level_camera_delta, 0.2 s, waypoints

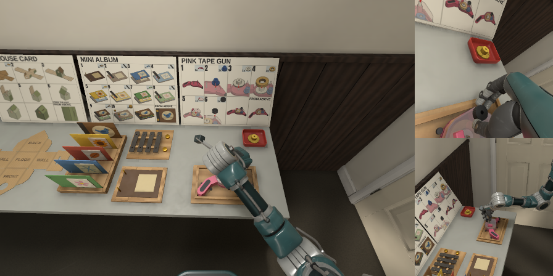R 95 630 354, 0 100 -1, 71 1 70, 22, tips 15 28 124, 24 63 126, 7 65 126, -11 43 55, -22 42 50. Base. Head 0 52. Camera 684, 0 79 62, 100 0 0

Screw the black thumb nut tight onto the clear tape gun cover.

R499500500500485500507t501495500i499506500m500506499r500500500l500500500 B500500500
